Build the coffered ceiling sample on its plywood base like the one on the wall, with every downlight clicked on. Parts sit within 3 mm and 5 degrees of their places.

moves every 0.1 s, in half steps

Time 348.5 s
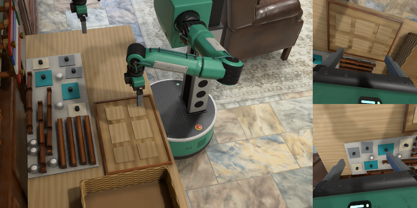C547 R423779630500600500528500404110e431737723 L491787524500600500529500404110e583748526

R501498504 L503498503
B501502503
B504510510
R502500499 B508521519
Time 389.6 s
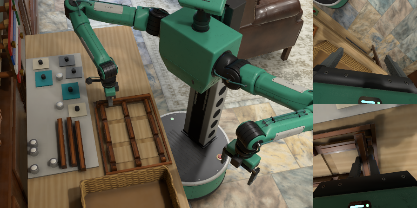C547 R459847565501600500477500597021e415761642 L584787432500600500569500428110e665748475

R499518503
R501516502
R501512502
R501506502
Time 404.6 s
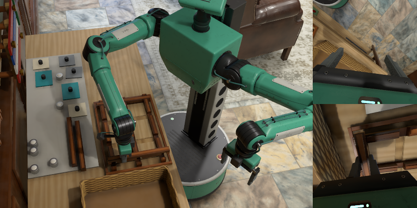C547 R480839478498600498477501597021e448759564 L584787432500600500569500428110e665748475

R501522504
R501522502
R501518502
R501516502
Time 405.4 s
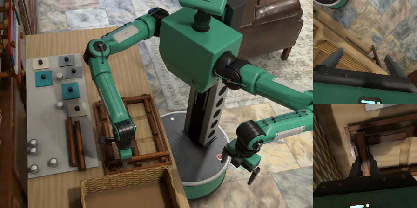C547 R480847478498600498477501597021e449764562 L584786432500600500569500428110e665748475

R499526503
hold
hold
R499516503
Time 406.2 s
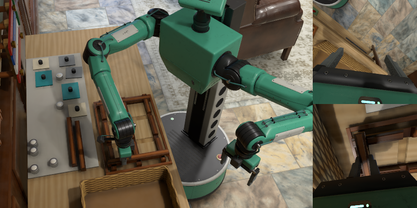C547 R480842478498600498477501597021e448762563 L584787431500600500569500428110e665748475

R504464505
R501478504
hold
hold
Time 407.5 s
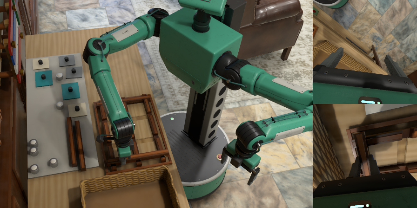C547 R479843478498600498478501597021e448762563 L584787432500600500569500428110e665748475

R501516502
R501518502
R501518502
R499518503
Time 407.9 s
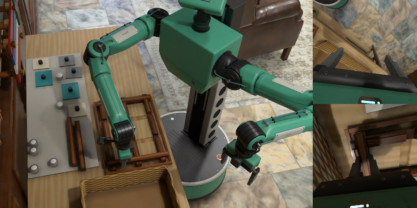C547 R479848478498600498477501597021e448765563 L584787432500600500569500428110e665748475

R499516503
R501510502
R501506502
hold
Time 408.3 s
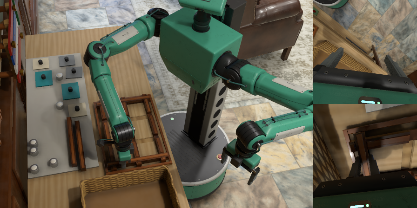C547 R479850478498600498477501597021e449766562 L584787432500600500569500428110e665748475

hold
R501504502498500501511
hold
hold
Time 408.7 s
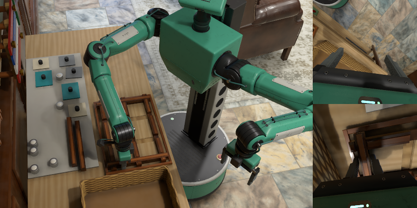C547 R479850478498600498477502597032e448766562 L584787432500600500569500428110e665748475

R501502502500500500500
R501494502
R501478502
R499456503500498500494
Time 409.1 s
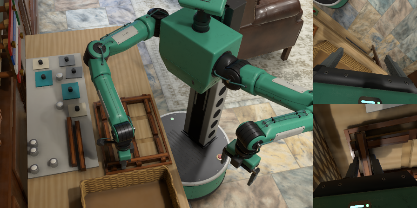C547 R479848478498600498477501597032e448765562 L584787431500600500569500428110e665748475

R495438506500496500500
R487438506500488500500
R475454508500476500500
R467470508500466500500
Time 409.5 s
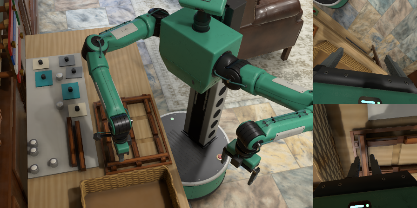C547 R475837479498600498465501594026e446759565 L584787432500600500569500428110e665748475

R463484510500462500500
R463490510500462500500
R461494510502462499500
R463496510502462499500
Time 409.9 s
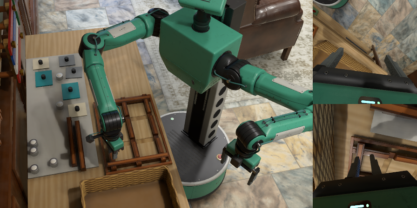C547 R467835480499600498441501580026e443760568 L584787432500600500569500428110e665748475

R463498510500464500500
R463498510500464500500
R463498510500462500500
R461498510500462500500
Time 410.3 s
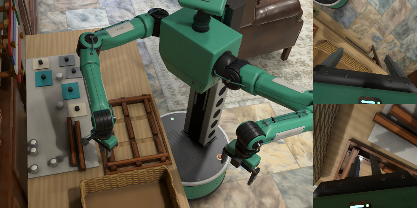C547 R459835481500600498421501562026e440761571 L584787432500600500569500428110e665748475

R461500510500462500500
R463500510500462500500
R463498510500462500500
R463496510500462500500
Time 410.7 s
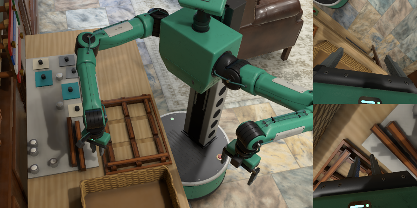C547 R452835483500600499407501538026e437763574 L584787432500600500569500428110e665748475

R463498510500462500500
R461498510501462502500
R461498510501464502500
R463500510500464500500
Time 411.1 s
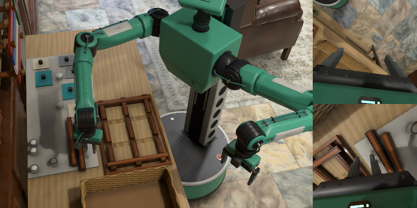C547 R444835484500600499401500511026e435764576 L584787432500600500569500428110e665748475

R463502510500462500500
R463506510500462500500
R463512510501462502500
R470520510501468502500
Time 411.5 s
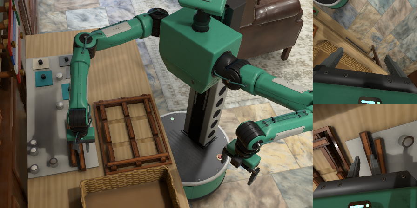C547 R436838486500600500401500484026e434767578 L584787432500600500569500428110e665748475

R479528507500478500500
R489524504500490500500e505510494
R497512503
hold
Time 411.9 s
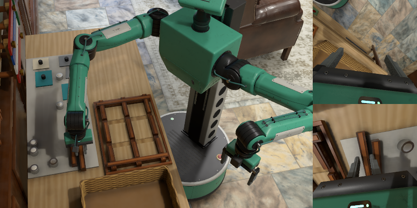C547 R434842486500600500403500477026e434768578 L584787431500600500569500428110e665748475

R501498504500500500500
hold
hold
R499508504
R499520504
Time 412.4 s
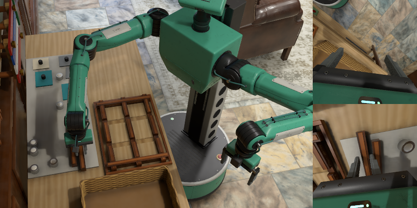C547 R434843486500600500403500477026e434769578 L584787432500600500569500428110e665748475

R499528504
R501528502
R501526502
R501522502
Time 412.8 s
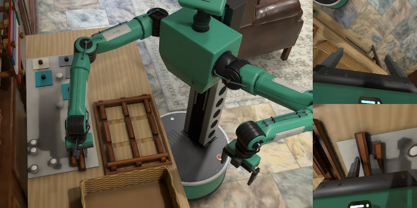C547 R434849486500600500403500477026e434772577 L584787432500600500569500428110e665748475

R501514502
R501506502
hold
hold
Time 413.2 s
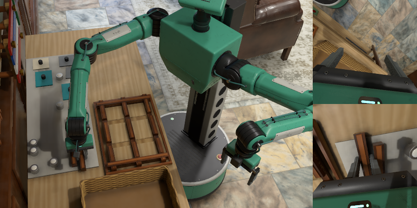C547 R434851486500600500403500477026e434774577 L584787432500600500569500428110e665748475

R499498503500500500474
hold
hold
R501498504
R501488504
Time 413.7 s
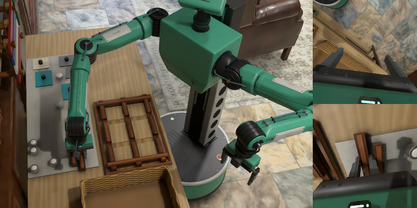C547 R434851486500600500403500477021e434774577 L584787432500600500569500428110e665748475

R501472504
R503452503500502500500
R506434506500506500500
R514436510500516500500
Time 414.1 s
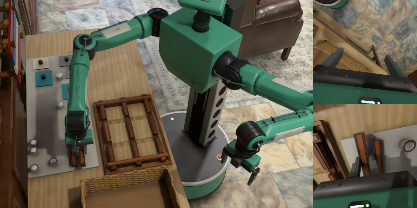C547 R434840487500600500402500480021e433769578 L584787431500600500569500428110e665748475

R526452515500528500500
R533474519502536499500
R535486518502540499500
R535494518500542500500
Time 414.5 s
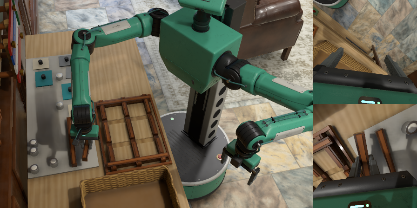C547 R441836490500600501400500507021e432764581 L584787432500600500569500428110e665748475

R535496518500540500500
R534496521500540500500
R536496520500540500500
R535498518499540498500
